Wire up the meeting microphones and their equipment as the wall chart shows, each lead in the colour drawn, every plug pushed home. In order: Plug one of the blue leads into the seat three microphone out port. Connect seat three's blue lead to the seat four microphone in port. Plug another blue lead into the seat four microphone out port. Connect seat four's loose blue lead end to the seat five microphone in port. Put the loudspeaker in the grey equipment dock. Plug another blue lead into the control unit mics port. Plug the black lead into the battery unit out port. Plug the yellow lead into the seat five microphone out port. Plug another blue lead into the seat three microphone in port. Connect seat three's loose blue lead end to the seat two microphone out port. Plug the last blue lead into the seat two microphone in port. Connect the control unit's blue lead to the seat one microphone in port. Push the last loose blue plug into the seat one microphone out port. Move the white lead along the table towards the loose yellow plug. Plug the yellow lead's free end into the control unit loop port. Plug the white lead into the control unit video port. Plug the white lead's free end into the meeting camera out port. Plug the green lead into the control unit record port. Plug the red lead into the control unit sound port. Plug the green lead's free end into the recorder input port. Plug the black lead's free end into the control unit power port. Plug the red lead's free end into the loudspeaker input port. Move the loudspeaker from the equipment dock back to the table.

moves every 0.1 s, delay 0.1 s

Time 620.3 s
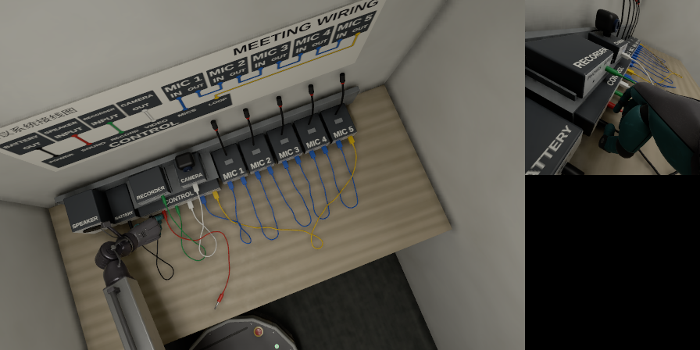C579 R398840270487594530591500542009t518528604i518568605m506536587r491531578l482532570e394787220

R512473490500492500500
R513474490500485500500
R514476489500482500500
R515478487500481500500
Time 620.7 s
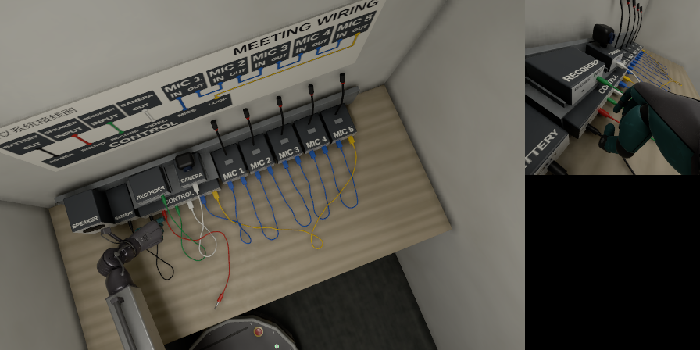C579 R402829265483594528584500554009t518528604i518568605m506536587r491531578l482532570e404776212

R518483485500481500500
R521487483500481501500
R521493482500481501500
R522497481500481500500
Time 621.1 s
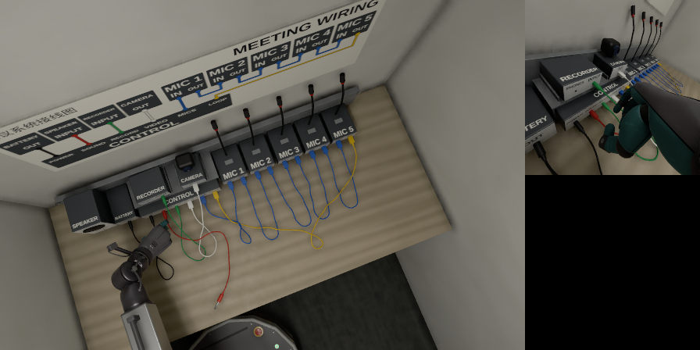C579 R408823259476594523569500572009t518528604i518568605m506536587r491531578l482532570e416771204

R522499481500481500500
R522500481500481500500
R523500481500481500500
R522501481500482500500
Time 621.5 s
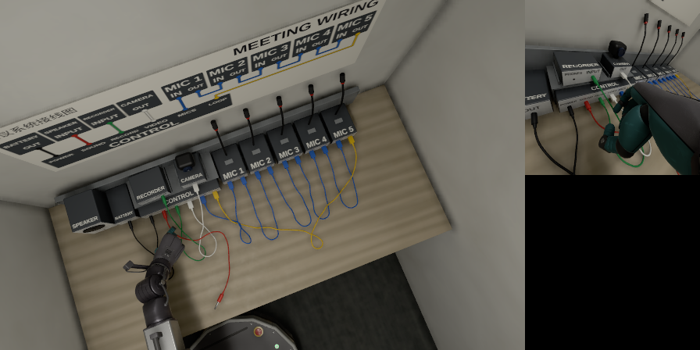C579 R419822250470594514543500590009t518528604i518568605m506536587r491531578l482532570e436770193

R522500481500481500500
R522500483500481500500
R521500489499481500500
R520501495499481500500
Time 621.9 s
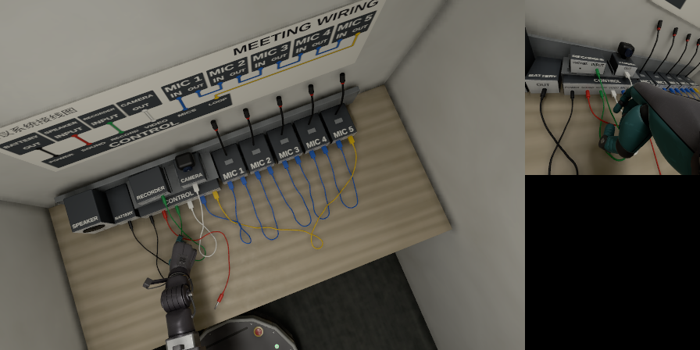C579 R427822243468594507521500598009t518528604i518568605m506536587r491531578l482532570e447769188

R520501497500481500500
R521500494500481500500
R522500491500481500500
R523500489500480500500
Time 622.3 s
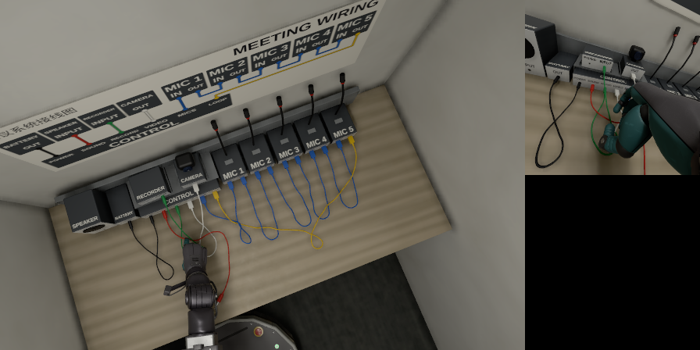C579 R436822239467594497491500600009t518528604i518568605m506536587r491531578l482532570e464769190

R523501486500480500500
R523501483500481500500
R523504480499481500500
R522508478499481500500
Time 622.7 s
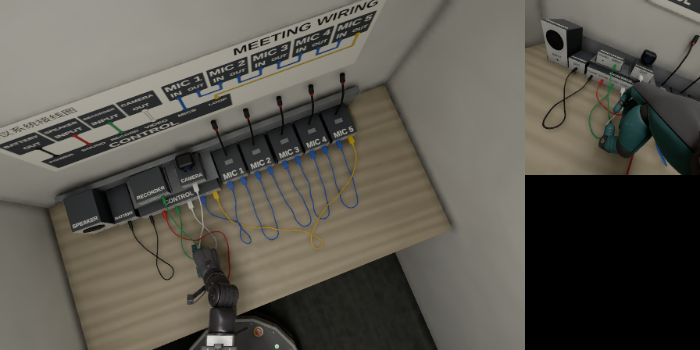C579 R445822234468594490468499595009t518528604i518568605m506536587r491531578l482532570e473769190

R520513476499481500500
R517517473499481500500
R514520471499481500500
R511523470499480500500
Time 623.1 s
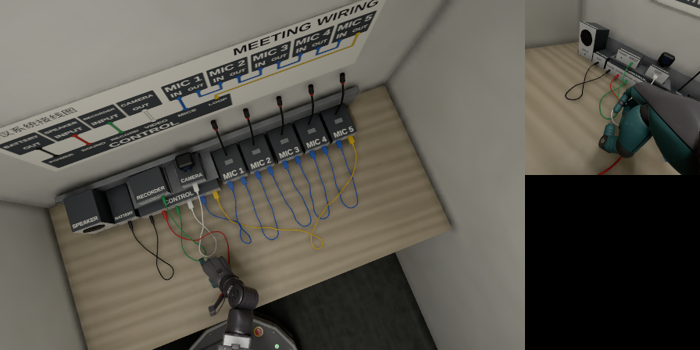C579 R454827221472594480441499580009t518528604i518568605m506536587r491531578l482532570e485775187

R511524476499480499500
R511524483499481499500
R512524488499481499500
R511523490499482500500
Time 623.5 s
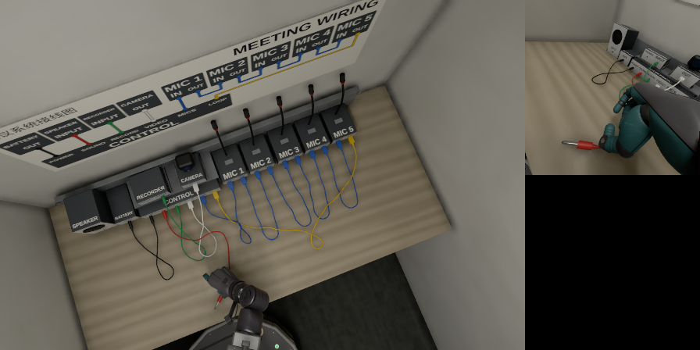C579 R459837212479594473421499561009t518528604i518568605m506536587r491531578l482532570e491783189

R510519492500485500500
R507513494500489500500
R504507497
R501503499499498499500
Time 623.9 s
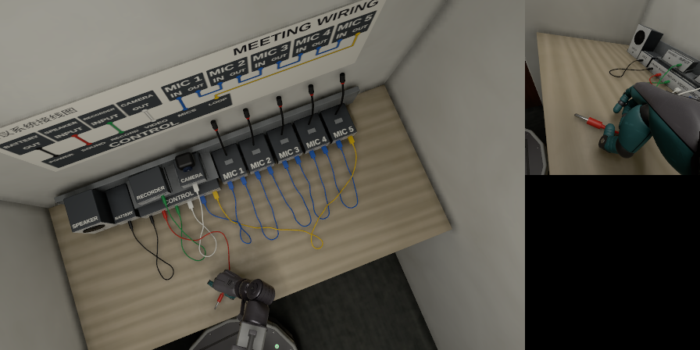C579 R463844208484594470411499545009t518528604i518568605m506536587r491531578l482532570e493788192

hold
hold
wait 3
R499500501
hold
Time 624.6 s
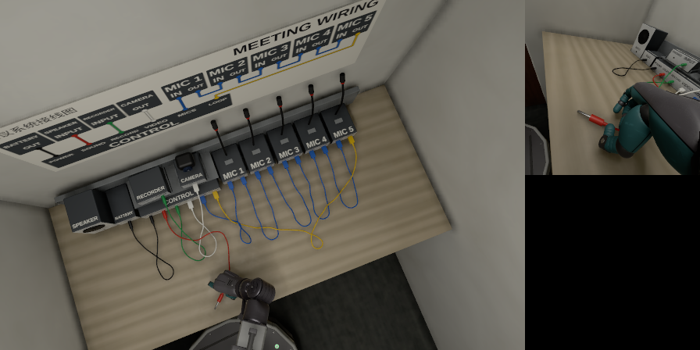C579 R463844208485594469410500544009t518528604i518568605m506536587r491531578l482532570e493788192

R499501501
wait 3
R499501499
R498502497
R498502496
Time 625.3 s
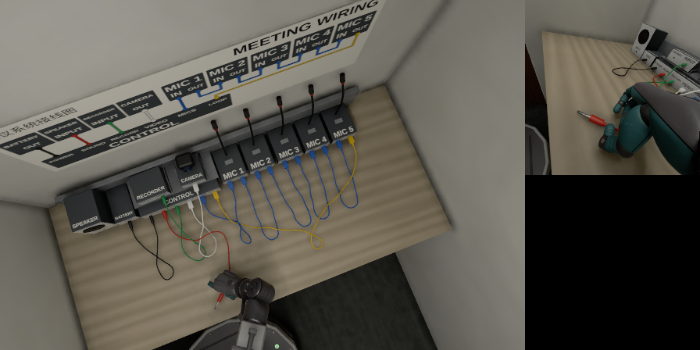C579 R463845208485594469410500544009t518528604i518568605m506536587r491531578l482532570e493789191

R498502496
R498503496
R498503496
R498502496
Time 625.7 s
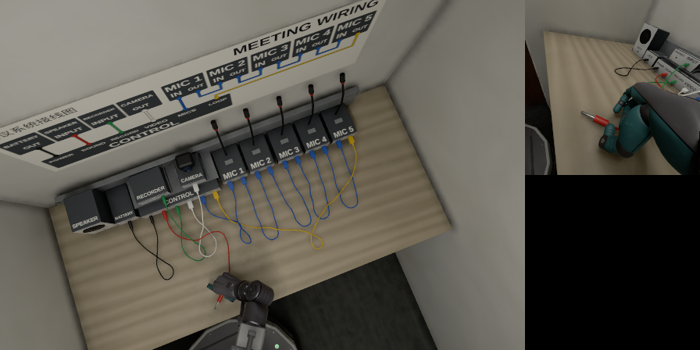C579 R462846205485594469410500544009t518528604i518568605m506536587r491531578l482532570e492789189

R498502496500501500500
R498503496
R498503496
R498504497
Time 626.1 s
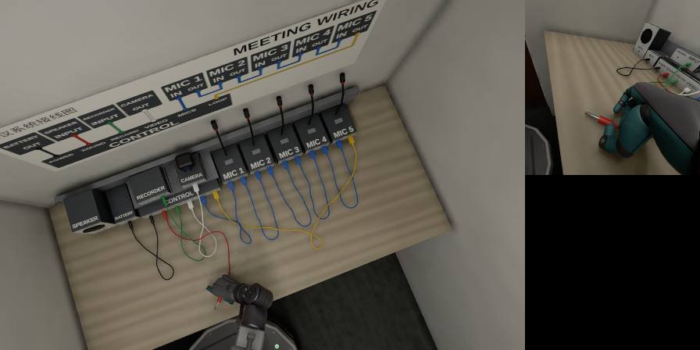C579 R462846204484594470411500545009t518528604i518568605m506536587r491531578l482532570e492790188

R498504497
R499504497
R499504498
R499505499
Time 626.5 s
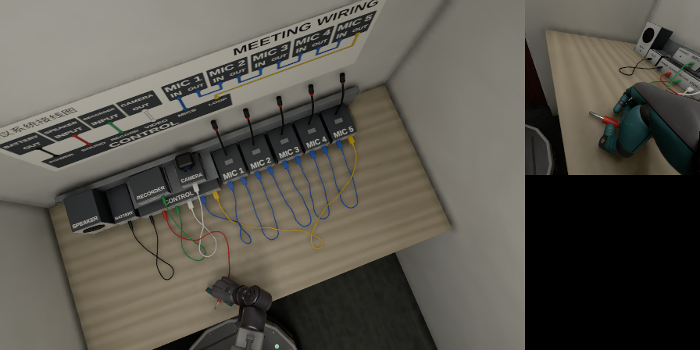C579 R461848202484594470411500545009t518528604i518568605m506536587r491531578l482532570e491791186

R499506500
R500506500
R500506501
R500505501
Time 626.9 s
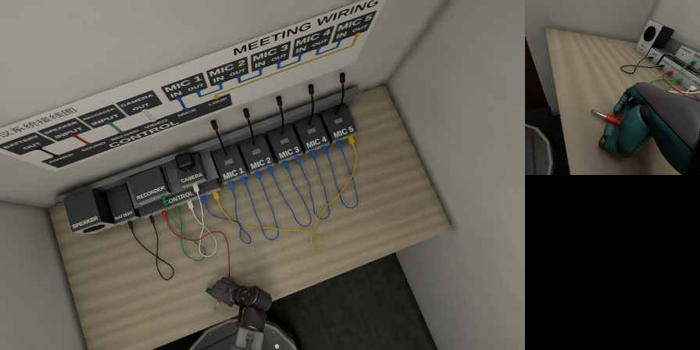C579 R461850201484594470411500545009t518528604i518568605m506536587r491531578l482532570e491793186

R500503501
R500502501
R500502501
hold
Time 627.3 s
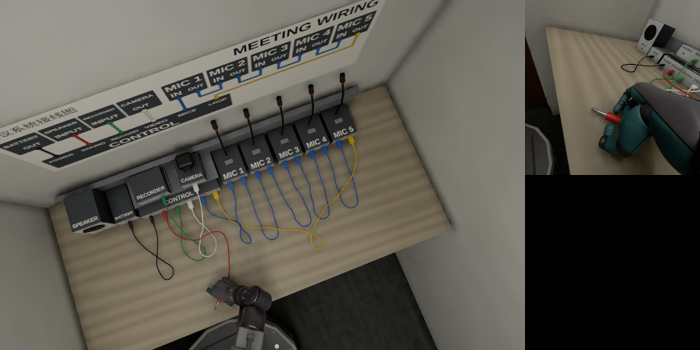C579 R461851202484594470411500545009t518528604i518567605m506536587r491531578l482532570e491794186

R500502501500500500500
hold
Rm500501500
Rt500502500i500499500
Rt500505500i501496500
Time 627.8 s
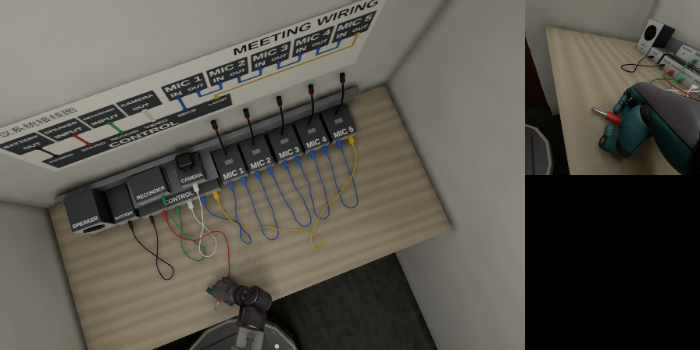C579 R461852202484594470411499545009t518528604i518567605m506536587r491531578l482532570e491794186

hold
Ri500496500
Ri500496500
Rt499502500i500496499
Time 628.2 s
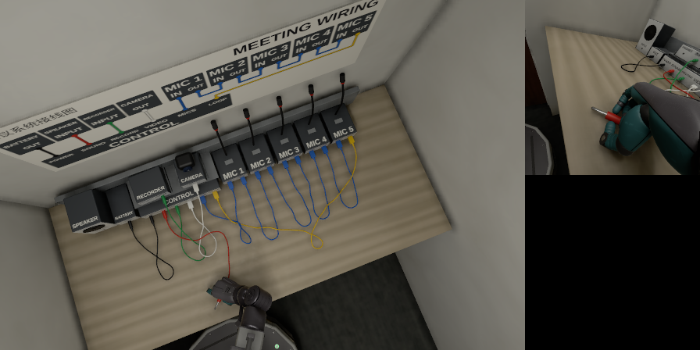C579 R461852202484594470411500545003t518532604i518563604m506537587r491531578l482532570e491794186

Ri500496499
Rt499503500i500496499
Rt500501500i500500501
Rt500507497i501493496m500499498r500500498l501500499
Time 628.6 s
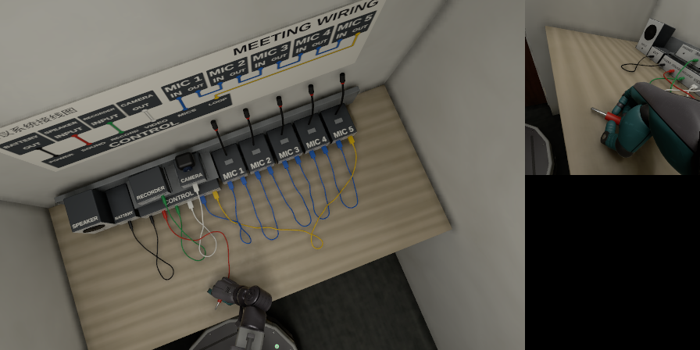C579 R461852202484594470411500545000t518534603i519560604m506537587r491531578l482532570e491794186

Rt501514492i503486490m500498496r500499496l501499496
Rt502519489i504481486m500498496l502499496
Rt502516490i504484489m500498496r500499496l502499496
Rt502518489i503484489m500498496r500499496l502500496
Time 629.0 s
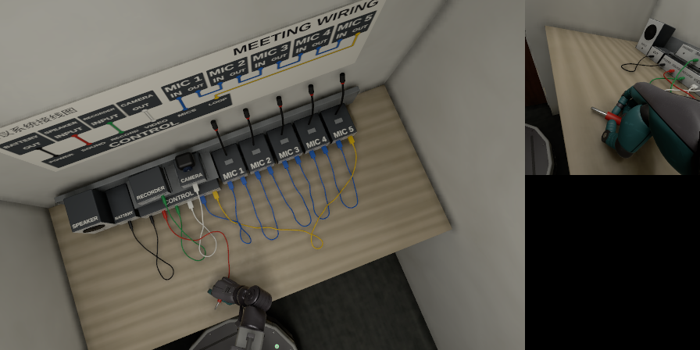C579 R461852202484594470411500545000t518535603i520558603m506535583r492531575l482532567e491794186

Rt502519488m500499496r500499496l501499496
Rt502518488m500499496r500499496l501499496
Rm500499496r500499496l500499496
Rm500499496r500499496l501499502
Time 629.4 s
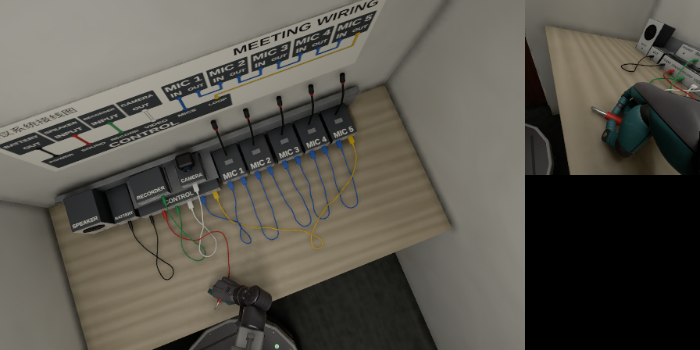C579 R461852202484594470411500545000t518536604i519558603m506533578r492529571l484530561e491794186

hold
hold
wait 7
R499491500
R499480500
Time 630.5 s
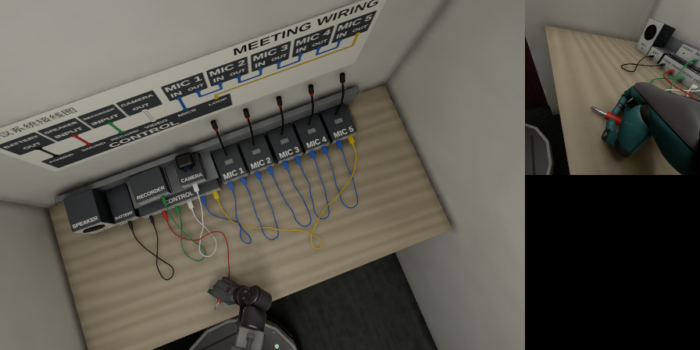C579 R461852202484594470411500545000t519536604i519558603m506533575r492529570l484529562e491794186

R499472500
R500471501
R500473501
R500479501
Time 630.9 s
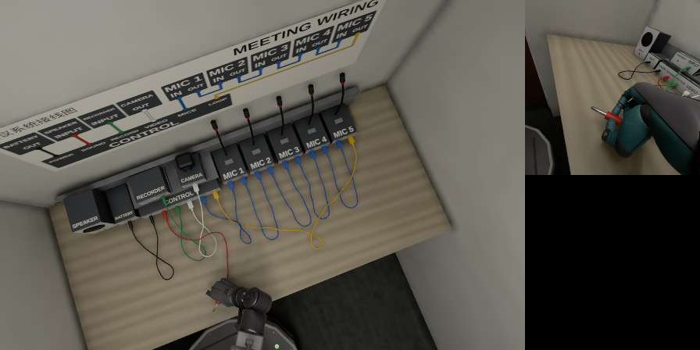C579 R461842202485594470411500545000t519536604i519558603m506533575r492529570l484529562e491785185

R499488501
hold
hold
hold
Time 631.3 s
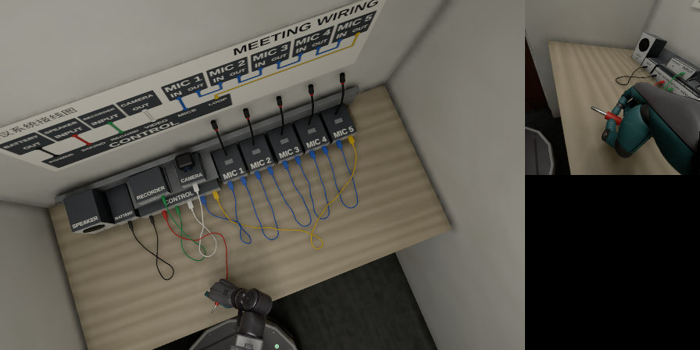C579 R461836202484594470411500545000t519536604i519558603m506533575r492529570l484529562e491781185

B504503500
B514510500
B526518500
B534524500
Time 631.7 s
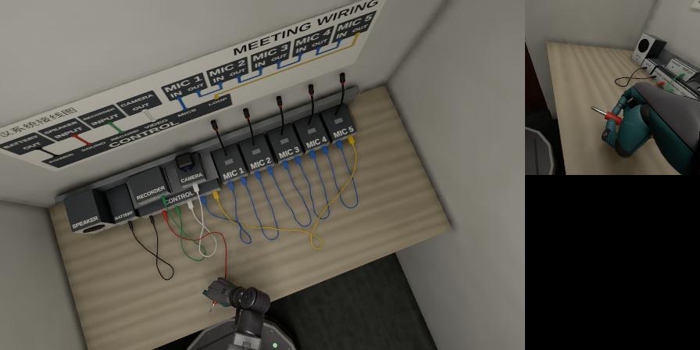C579 R458836204484594470411499545000t519536604i519558603m506533575r492529570l484529562e488781186

R498501501 B534524501
B525517501
B512508500
hold
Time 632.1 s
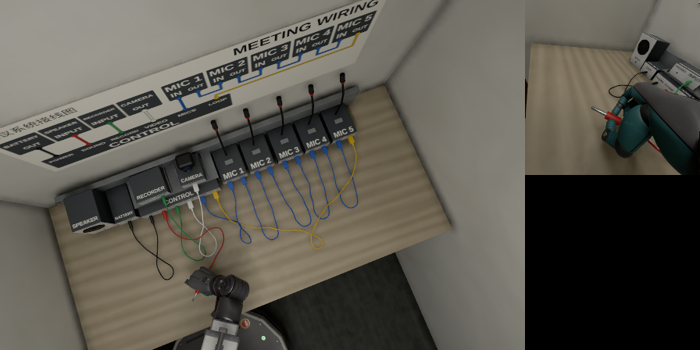C579 R443836212485594469411500545000t519536604i519558603m506533575r492529570l484529562e474781194

hold
hold
hold
hold
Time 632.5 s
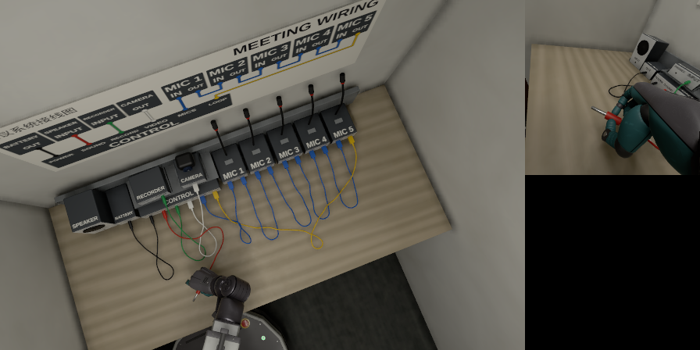C579 R445836211484594470411500545000t519536604i519558603m506533575r492529570l484529562e474781194

hold
R499499501
R493491504
R486483509500501500500
R482477517500505500500
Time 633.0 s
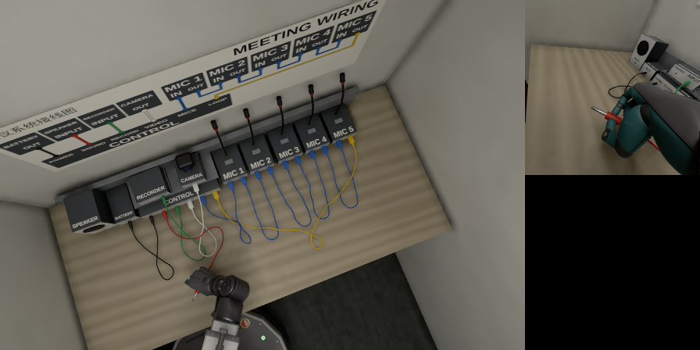C579 R443834211484594470411500545000t519536604i519558603m506533575r492529570l484529562e473780195

R481474523500509500500
R483474529500514500500
R483475532500519500500
R483477532500521501500
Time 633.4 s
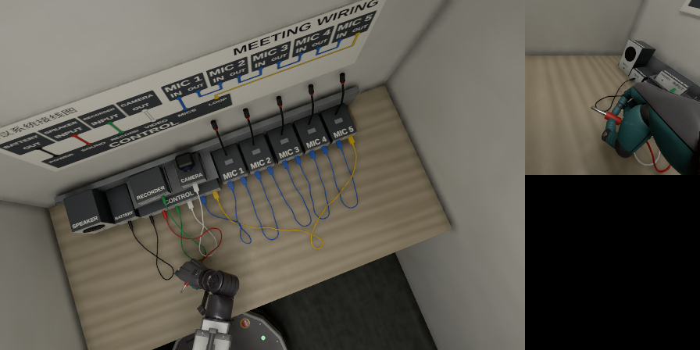C579 R435823222481594472419500558000t519536604i519558603m506533575r492529570l484529562e466769199

R481479531501520501500
R477481530501520500500
R472484528501520500500
R467489525500520500500
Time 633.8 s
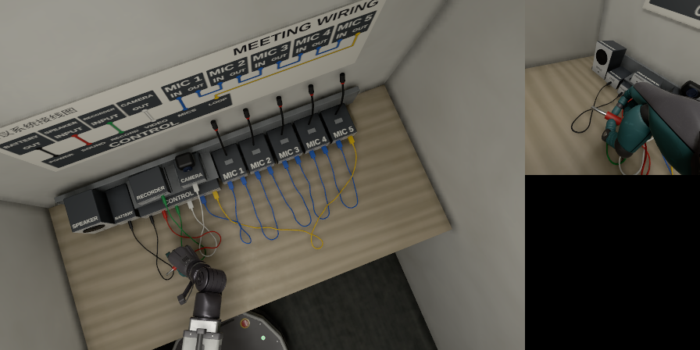C579 R427815233474594478436500577000t519536604i519558603m506533575r492529570l484529562e460764201

R464493523500521500500
R461498519501521500500
R460502515501521500500
R459505509501520500500
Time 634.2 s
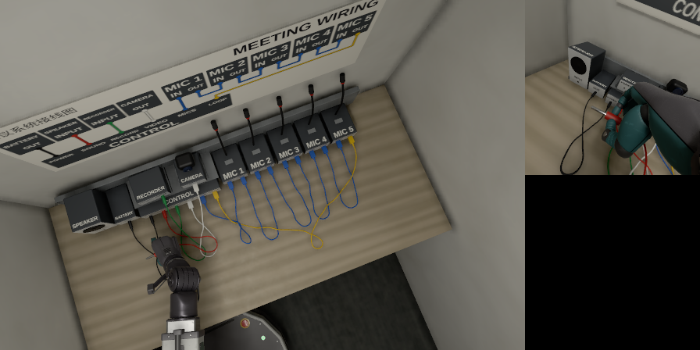C579 R410811243469594487464500593000t519536604i519558603m506533575r492529570l484529562e441761200

R459506506501520500500
R460506501501520500500
R462505497500520500500
R464505492500520500500
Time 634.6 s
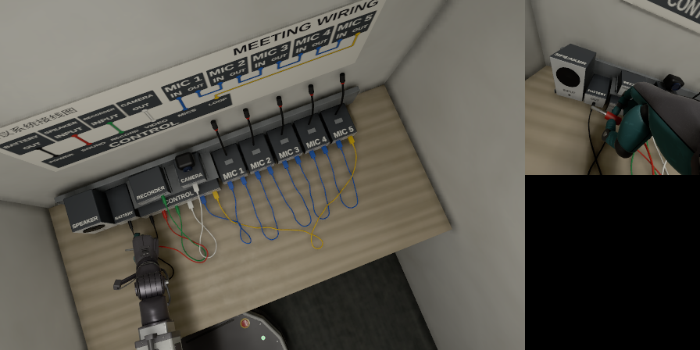C579 R394814245467594497492500600000t519536604i519558603m506533575r492529570l484529562e422763195

R467506489500520500500
R471507486500521501500
R476508484500520501500
R482511482500520500500
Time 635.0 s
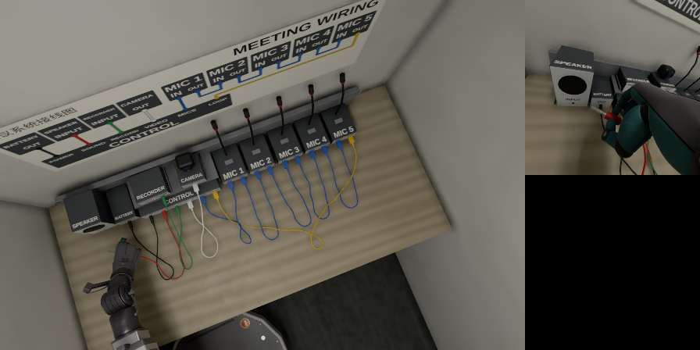C579 R382816241467594505516500599000t519536604i519558603m506533575r492529570l484529562e409764189

R487513482500521500500
R493516484500521500500
R494519487500520500500
R491521497500519500500
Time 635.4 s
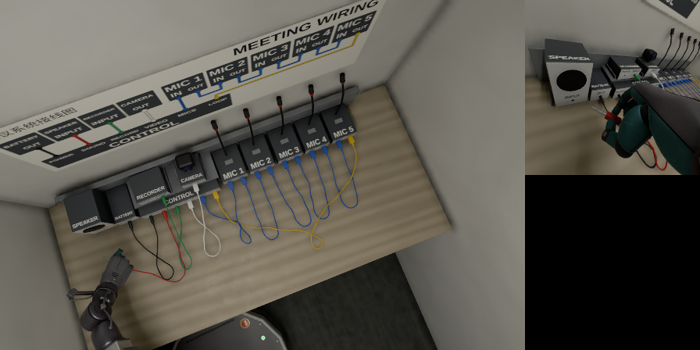C579 R376821233470594515545500590000t519536604i519558603m506533575r492529570l484529562e397769180

R486523506499520500500
R483524512499520500500
R483525512499520500500
R485524512500520500500
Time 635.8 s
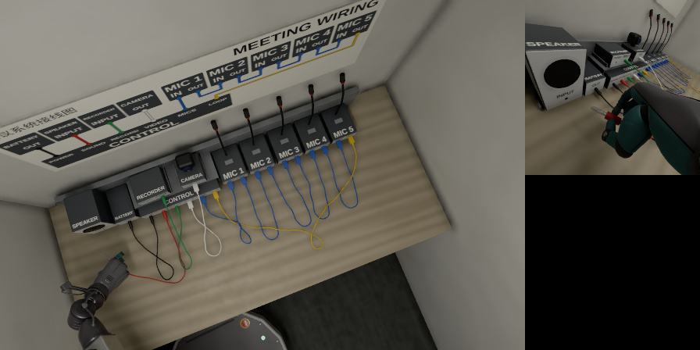C579 R370831235476594524570500571000t519536604i519558603m506533575r492529570l484529562e380779185

R484524513500520500500
R484523514499520500500
R484523516499519500500
R486519519500513500500
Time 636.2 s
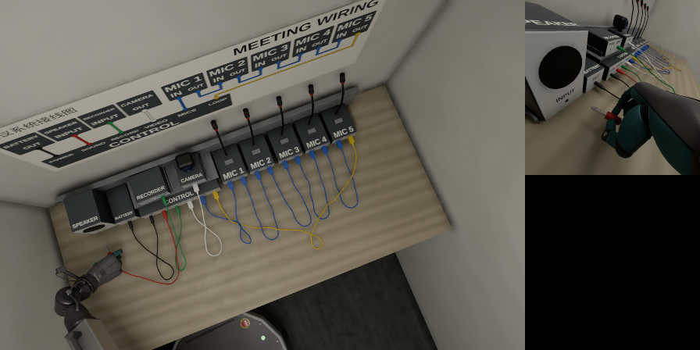C579 R363841240484594529588500548000t519536604i519558603m506533575r492529570l484529562e364788194

R487515522500507500500
R491509521
R495505516
R498502509
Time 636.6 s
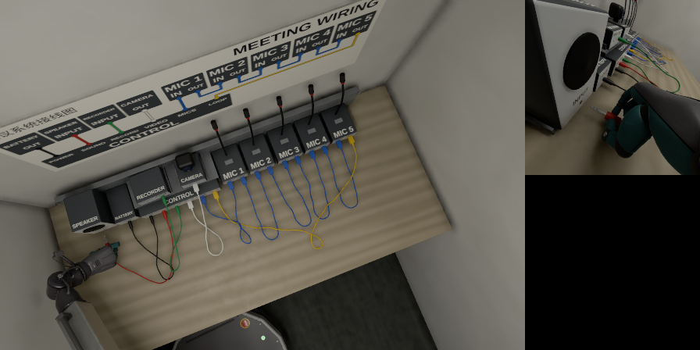C579 R359847248487594531592499539000t519536604i519558603m506533575r492529570l484529562e358793203

hold
hold
hold
hold
hold
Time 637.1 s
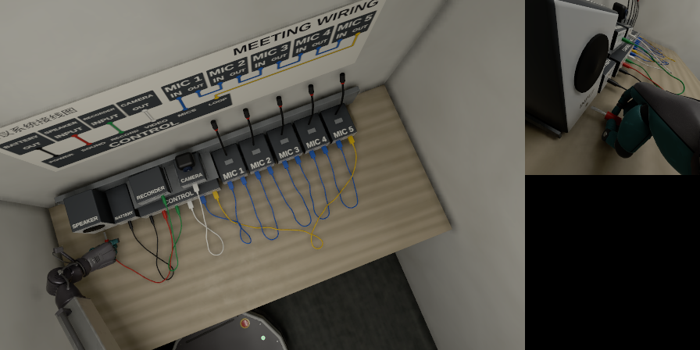C579 R358847249487594531592500539000t519536604i519558603m506533575r492529570l484529562e358793204

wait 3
R502500501
R502501503499499500500
R502502505
R500501506
R500500505
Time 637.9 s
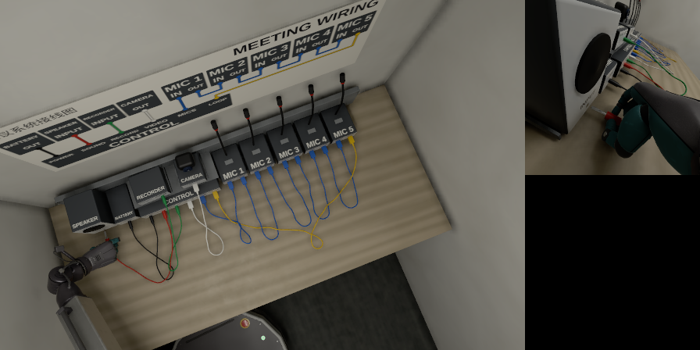C579 R358848251487595530592500540000t519536604i519558603m506533575r492529570l484529562e358793205

R499500504
R499500504
R500500504
R500500504
